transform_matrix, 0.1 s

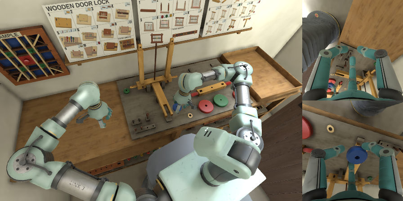R 391 -200 989, 0 0 -100, 43 90 0, 53, tips 0 -31 145, 33 15 146, -34 15 146. L 475 232 1074, 0 0 -100, 71 71 0, 27, tips 0 22 146, 19 -11 146, -19 -11 146. Base. Camera 53 200 1780, 48 -28 -83, -49 -87 2
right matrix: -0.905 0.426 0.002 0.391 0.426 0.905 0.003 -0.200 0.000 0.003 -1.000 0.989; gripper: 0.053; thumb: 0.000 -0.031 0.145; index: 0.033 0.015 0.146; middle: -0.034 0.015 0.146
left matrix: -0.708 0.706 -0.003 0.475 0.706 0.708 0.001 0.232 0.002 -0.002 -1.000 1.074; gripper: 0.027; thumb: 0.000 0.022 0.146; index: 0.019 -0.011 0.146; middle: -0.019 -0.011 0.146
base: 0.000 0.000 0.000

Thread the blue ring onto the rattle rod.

right matrix: -0.905 0.426 0.002 0.391 0.426 0.905 0.002 -0.200 -0.001 0.003 -1.000 0.990; gripper: 0.038; thumb: 0.000 -0.030 0.145; index: 0.022 0.013 0.143; middle: -0.022 0.013 0.144
left matrix: -0.708 0.706 -0.003 0.474 0.706 0.708 0.000 0.233 0.002 -0.002 -1.000 1.074; index: 0.018 -0.010 0.146; middle: -0.018 -0.010 0.146
base: 0.004 0.006 0.009
